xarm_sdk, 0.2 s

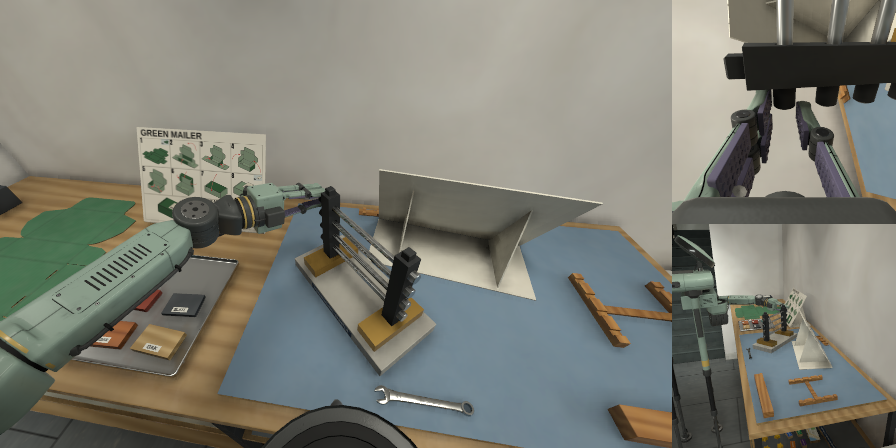R 718 66 224, 60 -78 -18, -11 14 -98, 23. Base. Camera 240 3 561, 75 3 -66, 3 -100 0
arm.set_servo_cartesian([718.2, 65.9, 223.7, -100.1, -0.1, -142.7])
arm.set_gripper_position(161)
base.move(0.0, 0.0, 0.0)

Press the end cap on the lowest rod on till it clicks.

arm.set_servo_cartesian([718.1, 65.8, 223.6, -100.1, 0.0, -142.8])
arm.set_gripper_position(239)
